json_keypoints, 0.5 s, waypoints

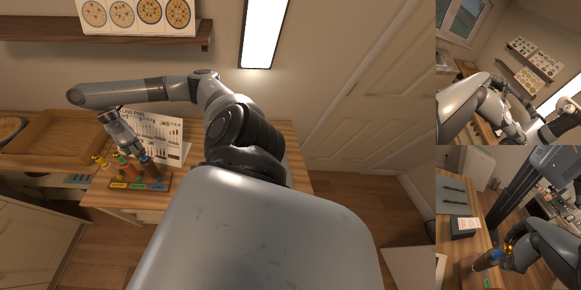R 483 -301 327, 0 1 -100, -84 54 1, 33, tips 16 21 123, 26 71 124, 6 71 124, -13 40 67. L 170 296 835, -27 -93 -24, -96 28 -1, 96, tips 17 13 122, 29 -106 123, 6 -107 125, -18 -107 121. Base. Head -71 54. Camera 75 -68 834, 19 -56 -81, -95 -32 0
{"right": {"points": [483.4, -301.4, 446.9, 505.6, -315.1, 326.8, 460.7, -286.4, 327.0], "thumb": [16.3, 21.5, 123.4], "index": [25.8, 71.3, 124.3], "middle": [5.6, 71.2, 124.1], "ring": [-13.1, 40.1, 66.6]}, "left": {"points": [202.6, 407.8, 863.5, 114.6, 312.0, 834.3, 226.0, 279.7, 835.0], "thumb": [16.9, 12.7, 121.9], "index": [29.1, -106.0, 123.5], "middle": [5.6, -106.9, 124.6], "ring": [-18.0, -107.0, 121.0]}, "base": [0.0, 0.0, 0.000], "head": [-1.246, 0.942]}

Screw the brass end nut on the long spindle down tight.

{"right": {"points": [482.5, -301.9, 447.4, 504.8, -316.1, 327.3, 459.4, -286.9, 327.5], "thumb": [16.4, 21.8, 123.4], "index": [25.8, 71.1, 124.3], "middle": [5.6, 70.7, 124.0], "ring": [-13.3, 40.7, 65.8]}, "left": {"points": [201.3, 406.2, 863.4, 113.3, 310.4, 834.1, 224.8, 278.1, 834.9], "thumb": [16.8, 12.6, 122.0]}, "head": [-1.245, 0.940]}
